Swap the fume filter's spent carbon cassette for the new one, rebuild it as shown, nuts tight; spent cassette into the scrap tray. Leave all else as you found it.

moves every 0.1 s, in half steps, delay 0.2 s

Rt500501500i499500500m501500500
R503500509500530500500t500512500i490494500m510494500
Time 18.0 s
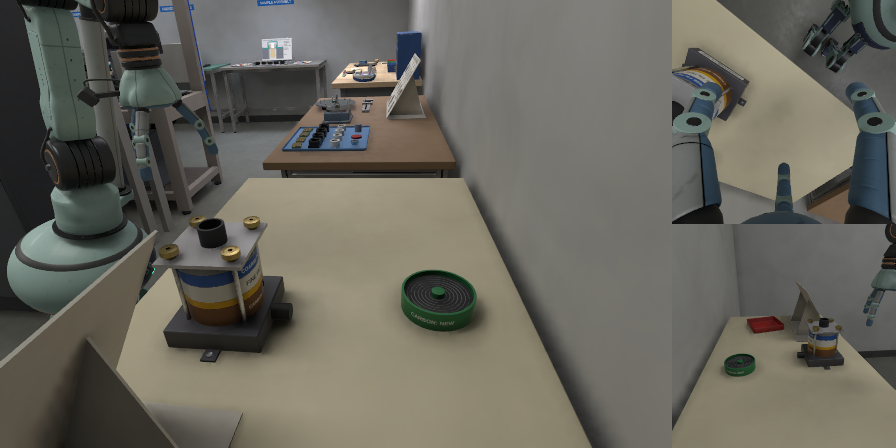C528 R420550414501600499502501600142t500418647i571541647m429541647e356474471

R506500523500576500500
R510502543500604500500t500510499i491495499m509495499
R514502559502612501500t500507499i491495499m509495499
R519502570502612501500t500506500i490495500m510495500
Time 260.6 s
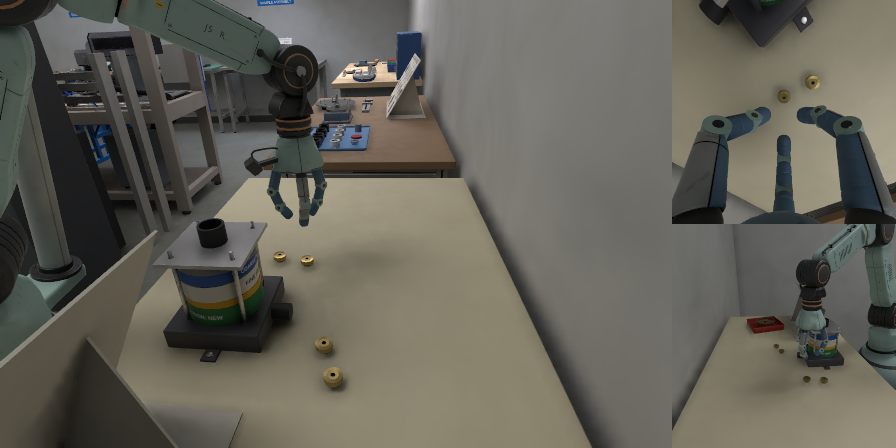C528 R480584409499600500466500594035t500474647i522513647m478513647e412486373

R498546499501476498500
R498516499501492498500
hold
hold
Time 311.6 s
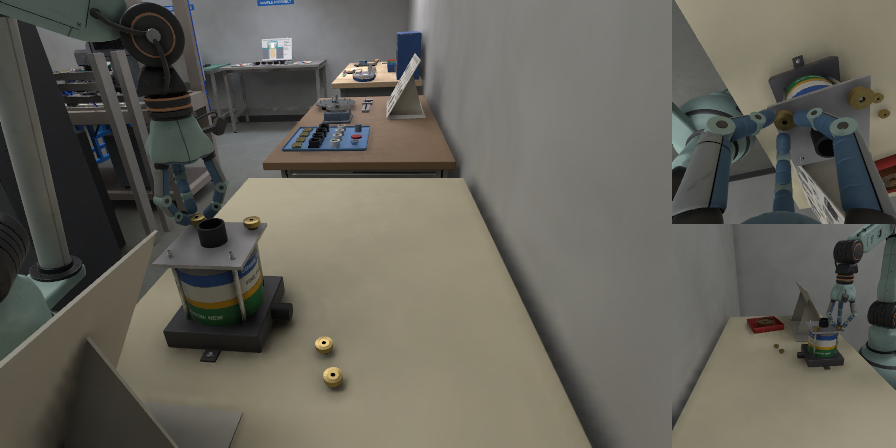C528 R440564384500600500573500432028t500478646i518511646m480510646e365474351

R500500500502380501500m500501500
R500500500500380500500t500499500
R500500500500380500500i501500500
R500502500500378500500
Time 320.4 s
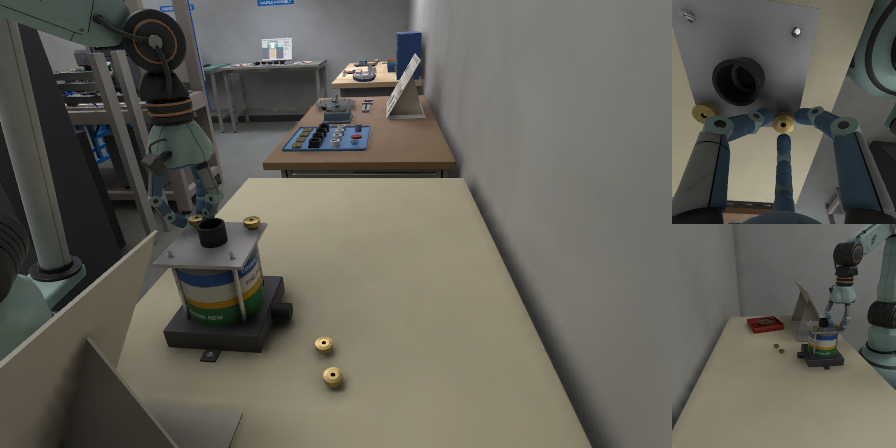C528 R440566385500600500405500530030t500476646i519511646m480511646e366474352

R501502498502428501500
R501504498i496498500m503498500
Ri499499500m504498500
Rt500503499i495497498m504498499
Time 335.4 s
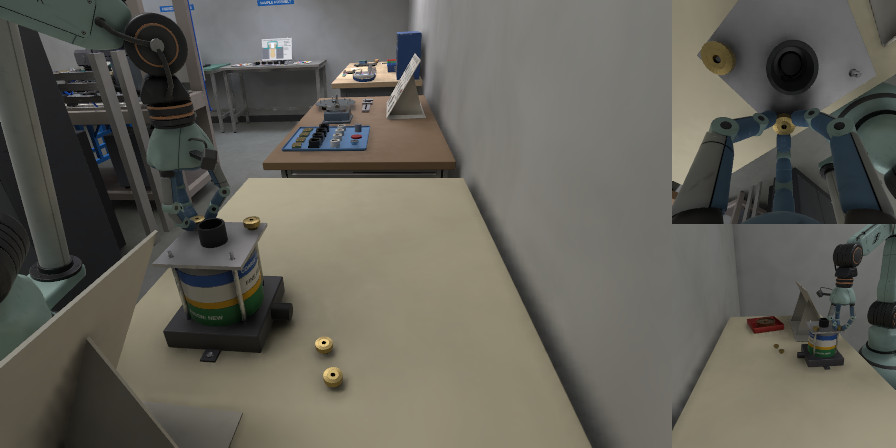C528 R440567384500600500403500476019t500483645i515509645m485508646e366474352

R500498500500502500500t500529480i465479469m536480469
R498498499500512500500t500530480i464479467m537479467
R498498499501528498500t500531479i463478465m538478465
R498498499500564500500t500532477i461478463m538477463
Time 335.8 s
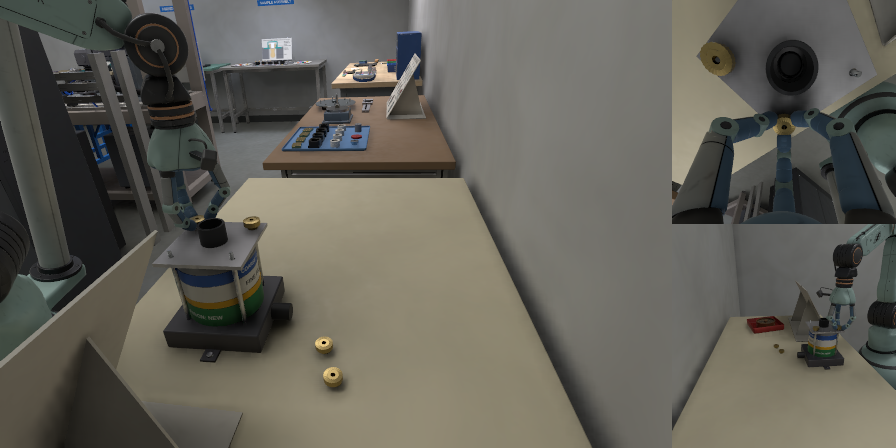C528 R440567384500600500402500480018t500483645i515508645m485509645e366474352

R498498499500598500500
R501500498500616500500
R499498497498618499500
R498498499498618499500
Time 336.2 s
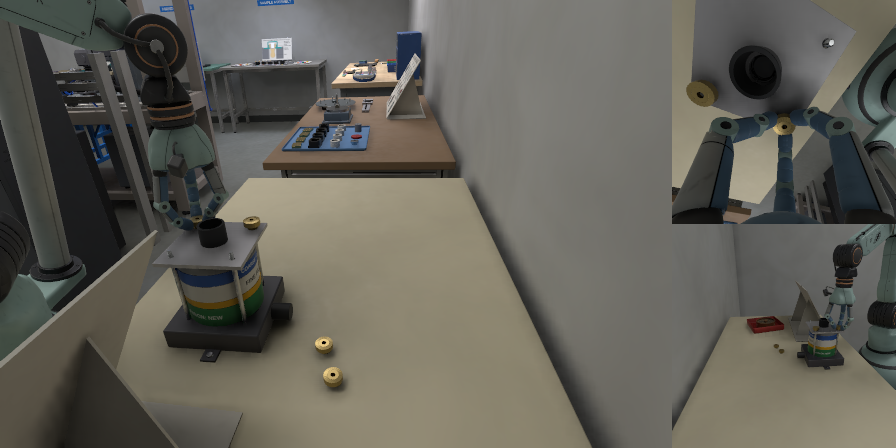C528 R440567384500600500409500542018t500484645i516507645m486510645e366474352

R498498499500618500500t500532477i459480462m537475463
R498498499500618500500
R498498499500616500500
R498498499500616500500
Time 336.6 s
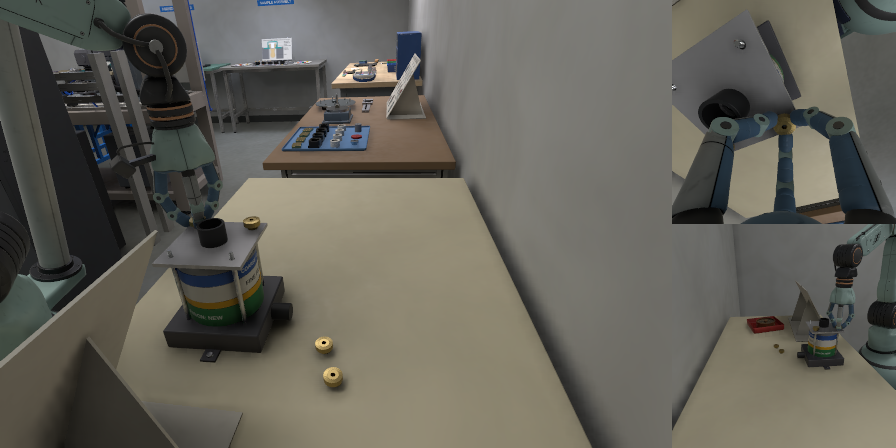C528 R440567384500600500475500597018t500484645i516507645m487510645e366474352

R500498500500618500500m536474462
R500498500497618501500
R500498500497618501500
R500498500500620500500
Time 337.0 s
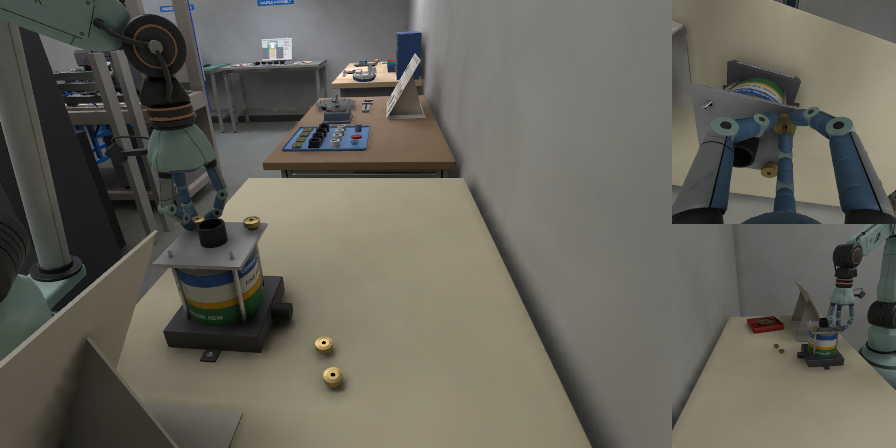C528 R440567384500600500557500582018t500484645i516507645m486510645e366474352

R500498500501620498500t500533477i458481461
R500498500498618499500
R500500500500616500500
R500500500502618501500m533471463
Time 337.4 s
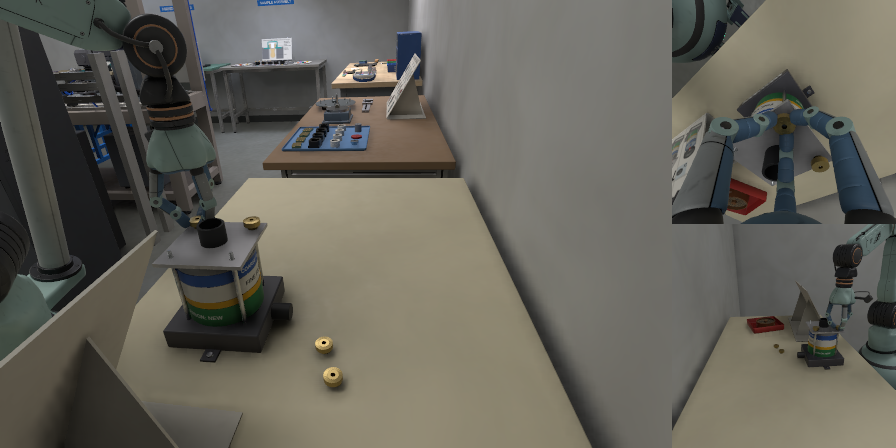C528 R440567384500600499600500509018t500484645i517506645m488512645e366474352

R502498501502612501500
R502498501500570500500i457483461m534471463
R502498501500526500500
hold
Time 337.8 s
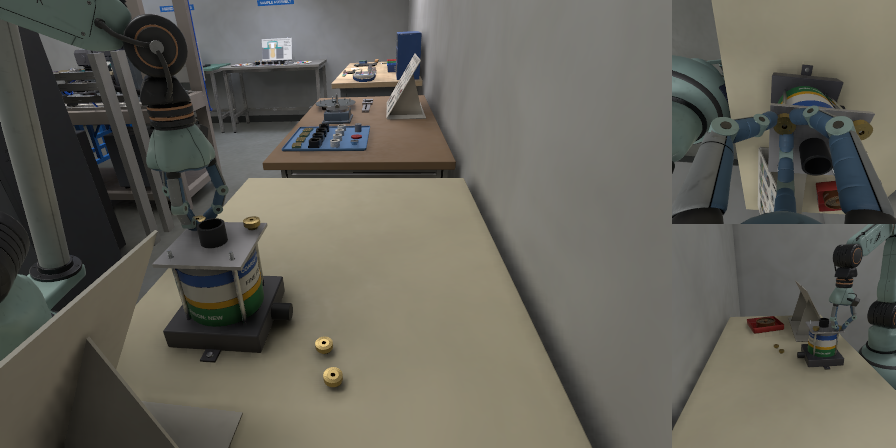C528 R440567384500600500580500440018t500483645i517506645m488511645e366474352

hold
R502498501500532500500t501532477i456484461m533470463
R502498501500564500500
R502498501498576499500
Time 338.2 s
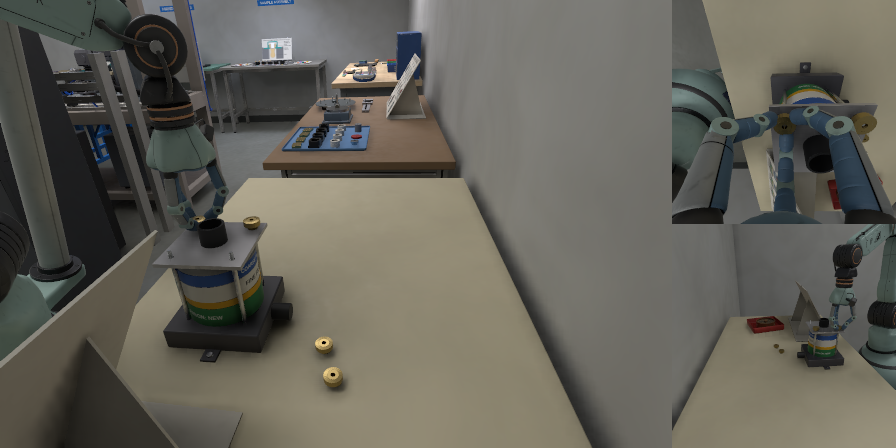C528 R440567384500600500573500432018t500483645i517506645m487511645e366474352

R500498500498570499500
R501498498500544500500
R503498499500518500500t501533477i455485460m533470462
hold
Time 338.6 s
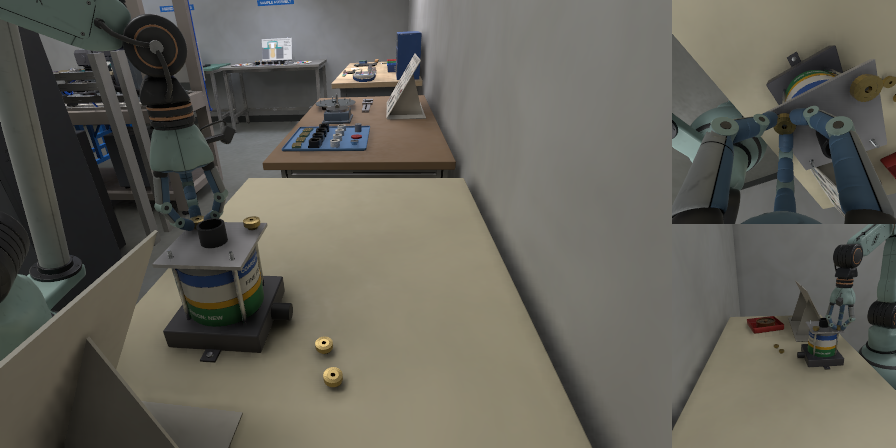C528 R440567384500600500535500406018t500483645i517506645m487510645e366474352

R501498498500502500500
R501498498500500500500t501526484i463484470m530476471
R501496498500486500500t500509496i485495494m511490494
R503494499500474500500t500499500i500501500m499500500
R502492501500480500500t500497500i502502500m497501500
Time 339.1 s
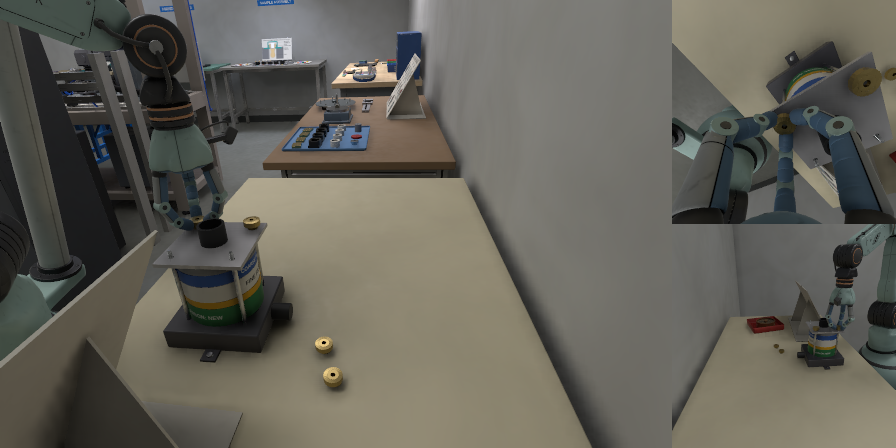C528 R440567384500600500535500406018t500483645i517506645m487510645e366474352

R500486500500490500500i502502499m498502499
R501468498500488500500
R506452494500478500500t500498500i503502500m497502500
R526454481500456500500t500497501i503503501m496501501
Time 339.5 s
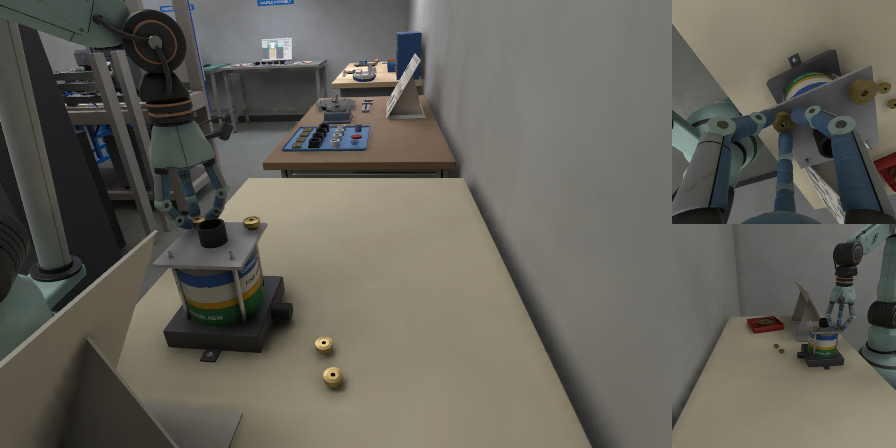C528 R440564384500600500548500412024t500480645i519508645m484512645e365474351

R551466466499436502500t500496501i503504501m495501501
R578484450499428502500m496500501
R595496438500426500500t500498501m497500501
R601500432500428500500
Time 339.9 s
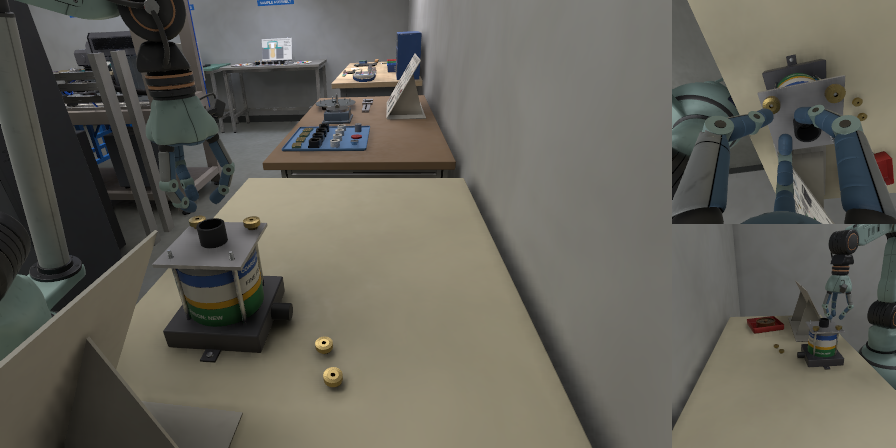C528 R448556379500600500576500435032t500476646i522511646m480513646e369473356

R602504431500428500500t500499500
R601514432500428500500
R598526437499428497500
R587552444499426497500
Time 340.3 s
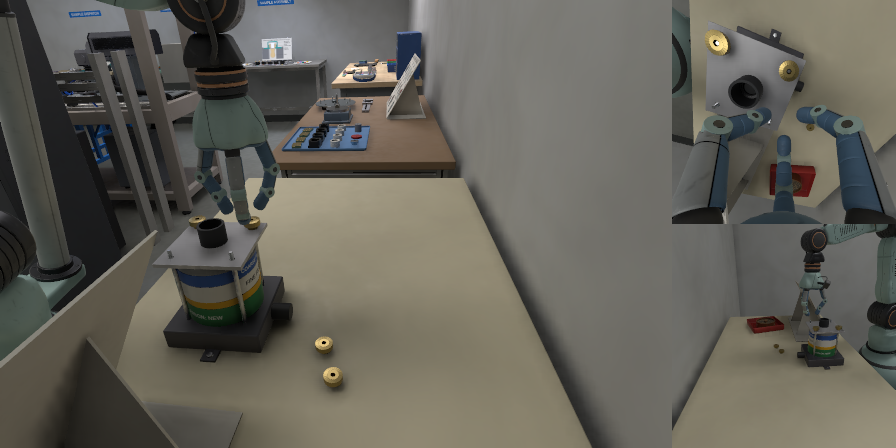C528 R470556364499600501599501483035t500475647i522512646m478513646e388476360

R570578455499426497500
R550596468499426497500
R530608479499426497500
R515610491499428497500
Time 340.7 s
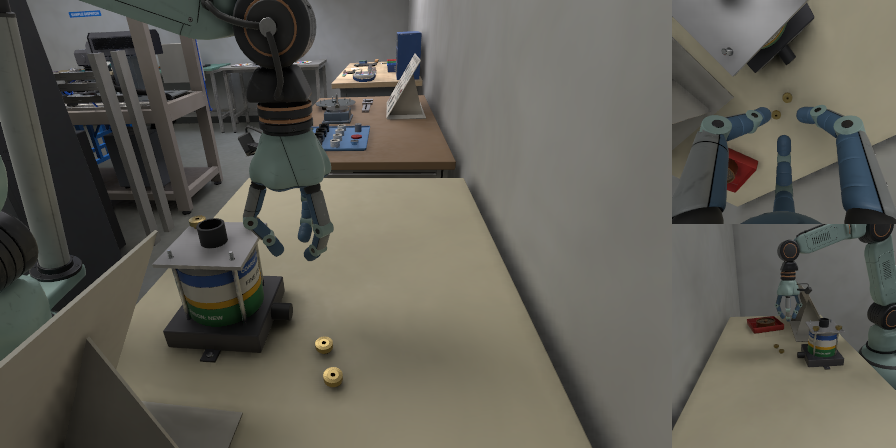C528 R487568353499600501593501538035t500474646i522512646m478513646e406482358

R507608497499428497500
R500592500498430499500
R497570501500438500500
R499538502501464498500
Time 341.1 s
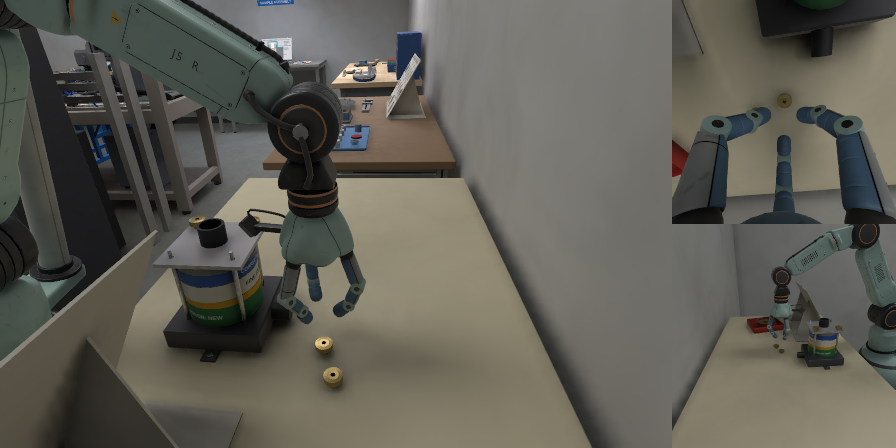C528 R490591351500600500560500580035t500474646i522512646m478513646e416487357

R500514500
R500502500498498499500
hold
R500500500500500500500
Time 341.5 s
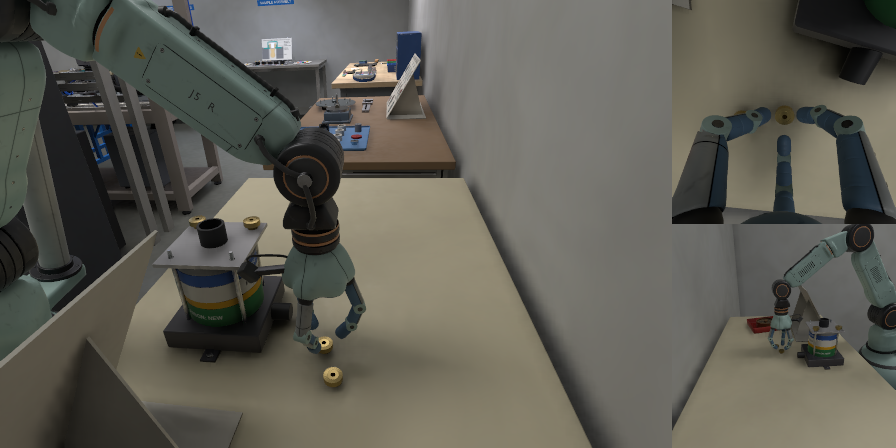C528 R490598351500600500540500591035t500474646i522512646m478513646e418488357

hold
hold
R500512500
R501522503
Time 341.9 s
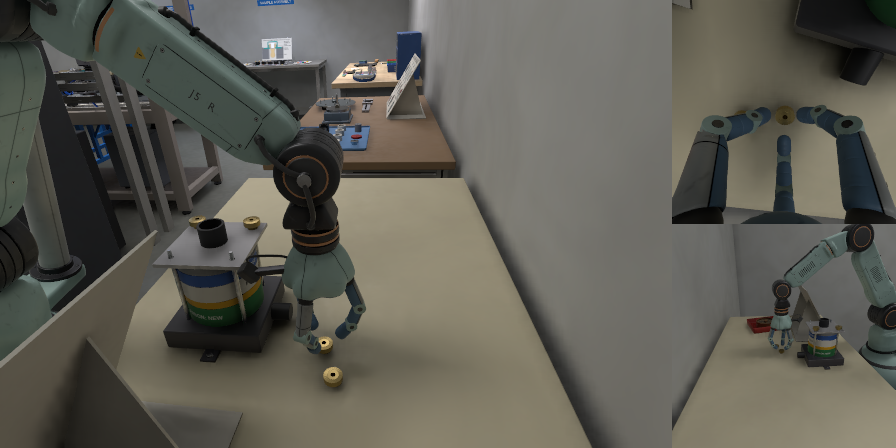C528 R490598351500600500540500592035t500474646i522512646m478513646e418488357

R501526503
R502522501t500505500i496499500m504498500
R500516500
R500508500t500505500i496498500m504498500
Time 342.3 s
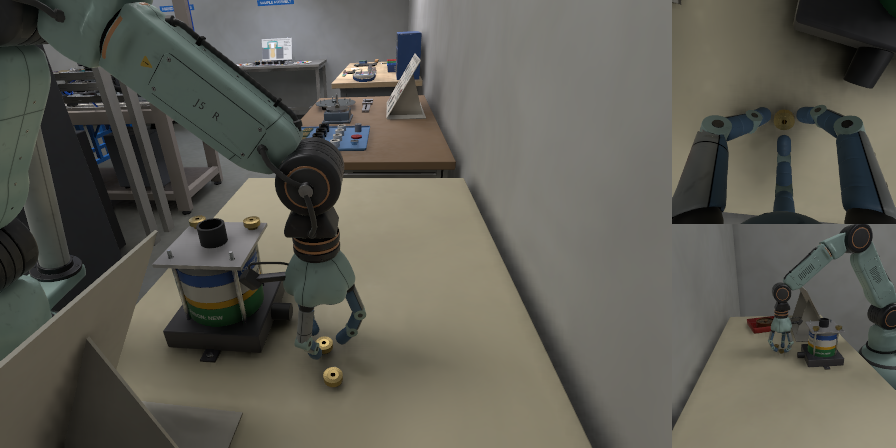C528 R490603351500600500540500592035t500474646i522512646m478513646e420490357

Rt500504500i497498500m504498500
Rt500501500i500499500m501499500
Rt500507497i492495496m509494496
Rt500515492i481489489m519489488
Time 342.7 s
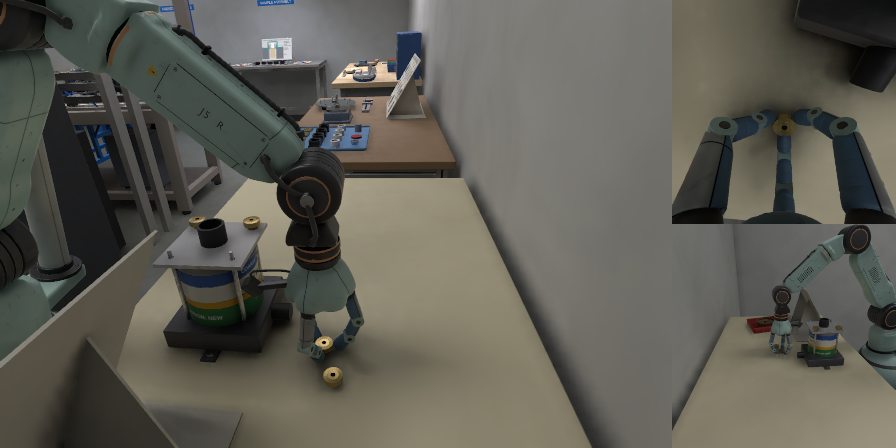C528 R490604351500600500540500592025t500480647i518511646m483510647e421490357

Rt500522488i473485482m527484481
Rm526486482
R500496500500498500500
R500472500500492500500i477485484
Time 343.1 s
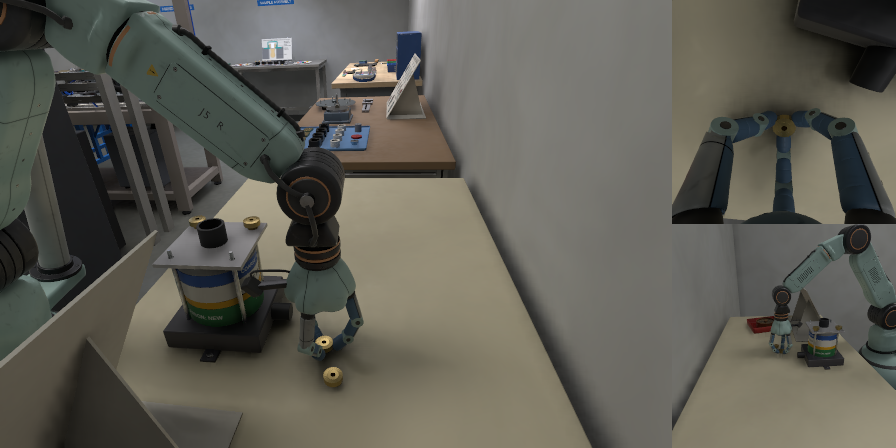C528 R490604351500600500540500592019t500483645i515510645m484508645e421490357

R500444500500480500500
R500416500500462500500i477484484
R497398501500448500500
R494390501502440501500
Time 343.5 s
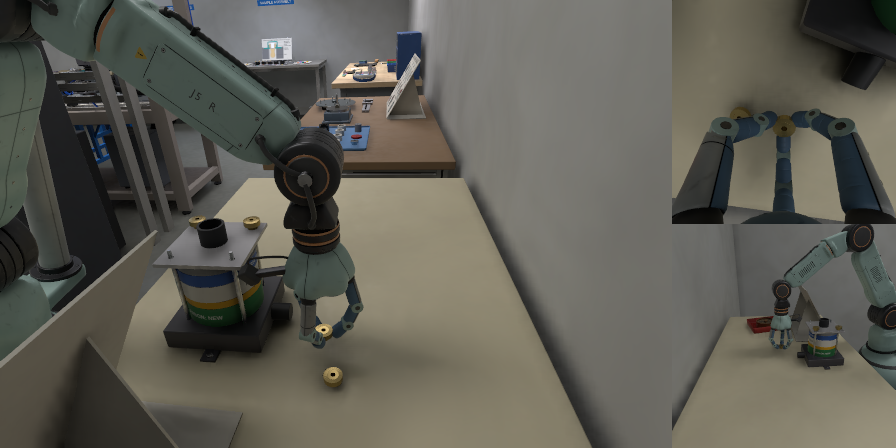C528 R490593351500600500525500597019t500483645i515509645m485508645e416487358

R486390503502440501500
R471394505500440500500
R453400510500440500500
R426416514499440502500
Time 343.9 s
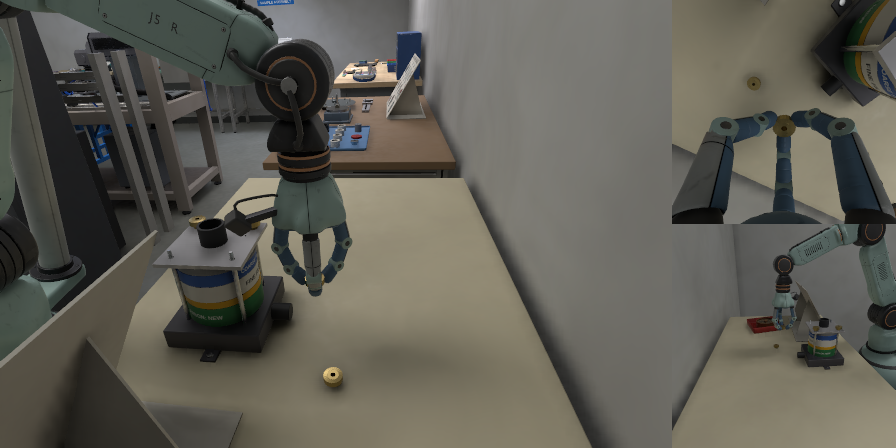C528 R487570352501600500481500598019t500483645i515509645m485508645e404481358

R404442519501440503500
R388468522501440503500
R379486524502440501500
R377498525502438501500
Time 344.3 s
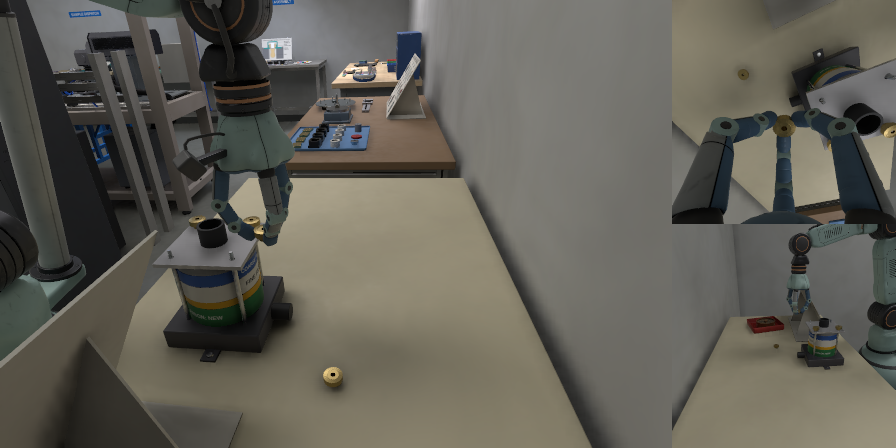C528 R468556356501600500440501580019t500483645i515509645m485508645e383475360

R385502523501440503500
R404506519501440503500
R428514515501440503500
R458530509501446503500
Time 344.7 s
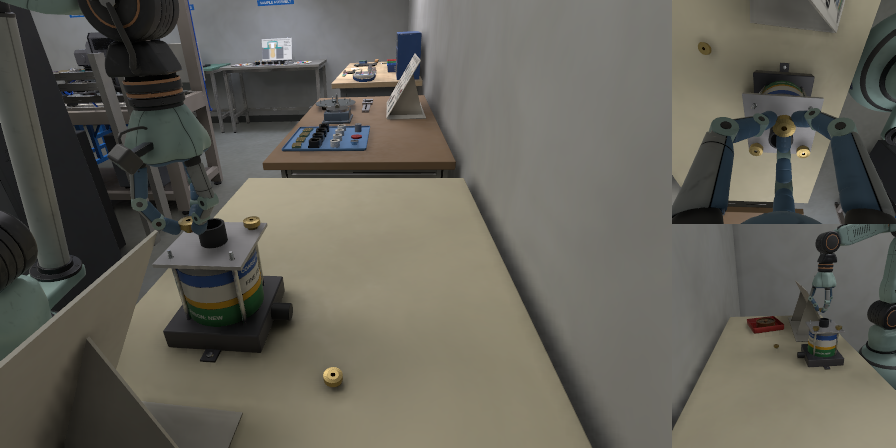C528 R443556360501600500411501545019t500483645i515509645m485508645e359474359

R481542504500456500500
R493532500500474500500
R497512501
hold
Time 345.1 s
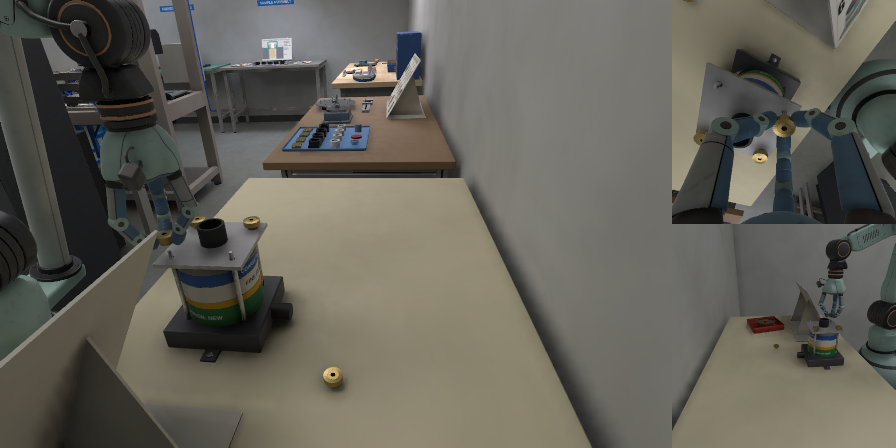C528 R437563362500600500401500514019t500483645i515509645m485508645e355474359

hold
R501504498m526487483
R501508498
R500510500
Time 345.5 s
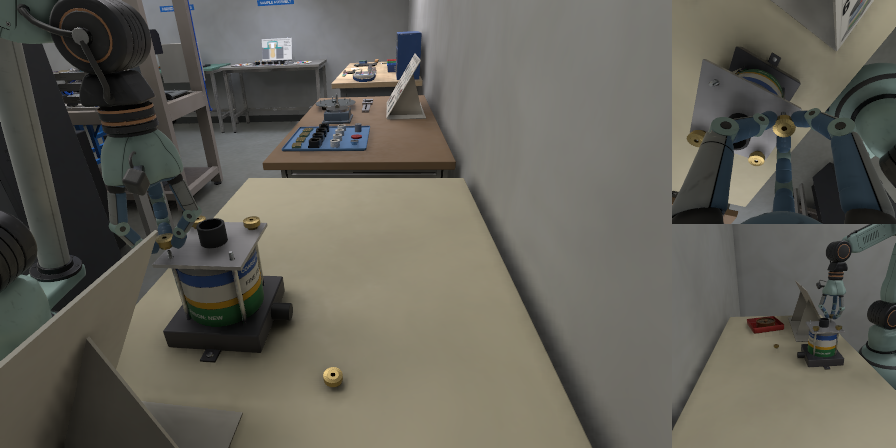C528 R437564362500600500401500514019t500483645i515509645m485508645e355474359

R500512500
R500512500
R500512500
hold
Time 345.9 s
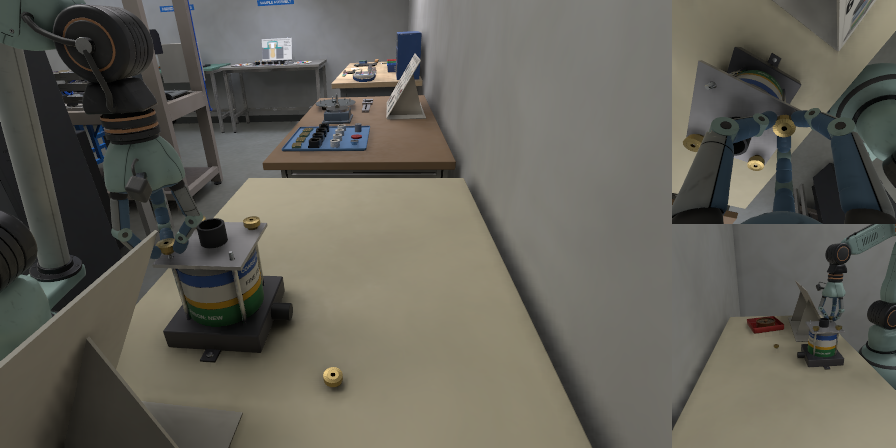C528 R437566362500600500401500514019t500483645i515509645m485509645e356474359

hold
hold
R500502500500550500500
R498500499500598500500
R499500497500616500500
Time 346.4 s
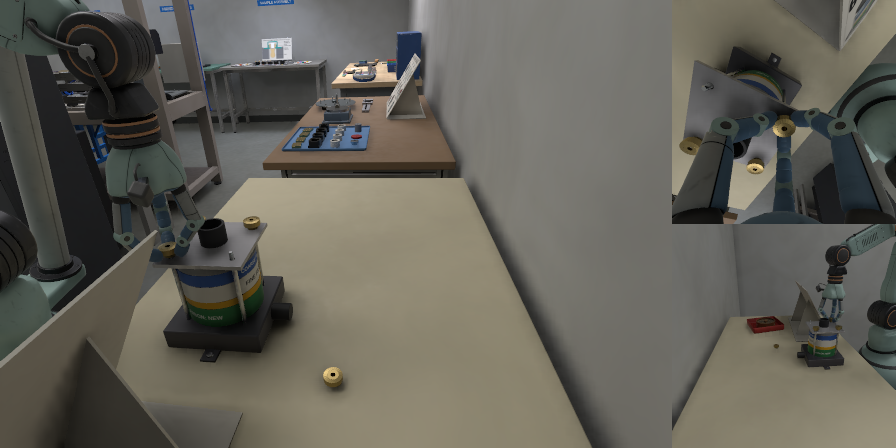C528 R437567362500600500402500519019t500483645i516509645m485509645e356474359

R500500500499618502500
R500500500499620502500
R498500499500618500500
R498500499500618500500
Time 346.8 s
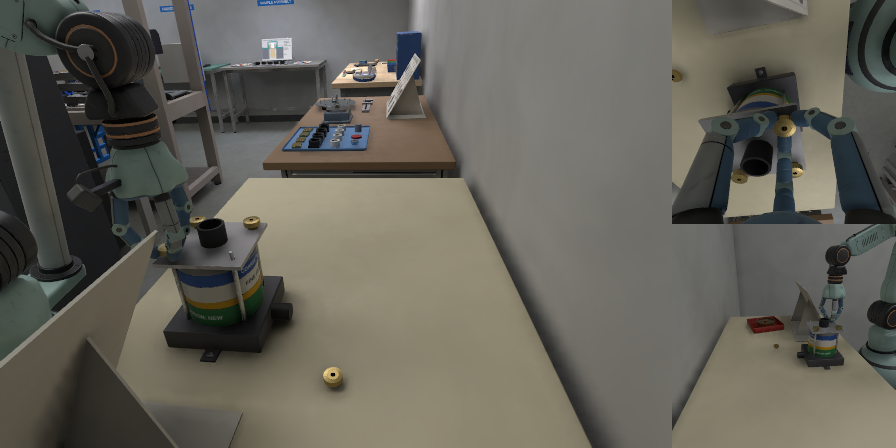C528 R438567362500600500451500587019t500483645i516508645m485509645e357474359

R500502500499620502500
R500502500499618502500
R500500500500618500500i475487484m524485484
R500500500500620500500
